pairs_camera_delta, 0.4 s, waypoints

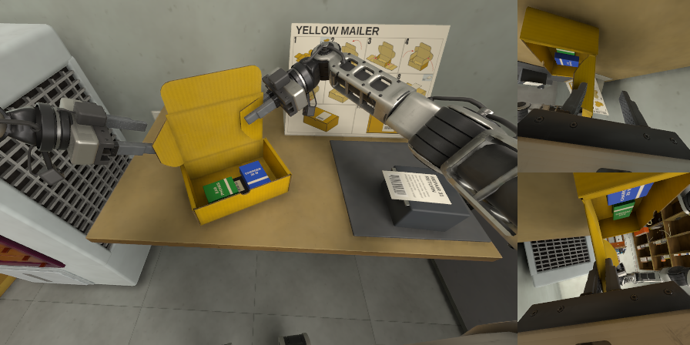R -22 -129 483, -83 56 7, 42 70 -58, 8. L -228 -72 424, 60 -4 80, -57 -72 40, 59. Base. Head -6 50. Camera 443, 0 -64 -77

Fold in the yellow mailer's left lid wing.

R: position x=+0 y=-2 z=+1 rotation rx=-0.1 ry=+1.1 rz=+0.9 grip=-8 | L: position x=+54 y=+2 z=+3 rotation rx=-1.4 ry=+16.6 rz=+0.7 grip=+1 | base forward=+0 left=+0 turn_left=+0.0 | head pan=-0.1 tilt=+0.0
